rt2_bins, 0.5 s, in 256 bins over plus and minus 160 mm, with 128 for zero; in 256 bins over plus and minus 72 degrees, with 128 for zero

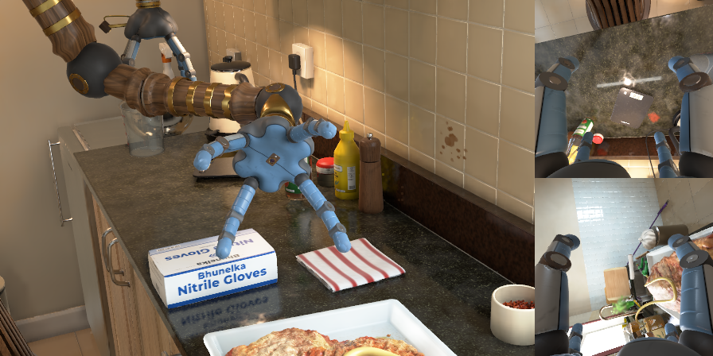R 402 -838 269, -44 -87 -23, 74 -21 -63, 195, tips 0 -109 179, 109 0 179, 0 138 161, -138 0 161. L 471 63 263, -1 -9 -100, -58 81 -6, 195, tips 0 110 179, 110 0 179, 0 -110 179, -110 0 179. Camera 44 -1793 674, 33 88 -34, 93 -37 -6

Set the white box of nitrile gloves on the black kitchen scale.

0 141 146 136 111 169 158 0 128 128 128 128 128 128 128 128 128 128 128 128 119 145 128 128 128 128 0 128 128 128 128 128 128 128 128 128 128 128 128
